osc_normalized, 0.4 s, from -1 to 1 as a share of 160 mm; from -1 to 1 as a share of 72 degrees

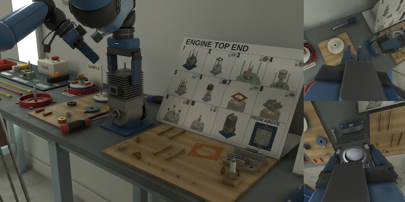R 543 116 155, 0 0 -100, -3 -100 0, 91. L 579 296 189, 54 -40 -74, -60 -80 0, 24. Base. Camera -175 -603 415, 72 61 -31, 65 -76 0

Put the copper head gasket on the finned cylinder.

[0.001, -0.008, 0.335, 0.009, -0.010, -0.003, -0.93, 0.000, 0.000, 0.000, 0.000, 0.000, 0.000, 0.50, 0.000, 0.000, 0.000]
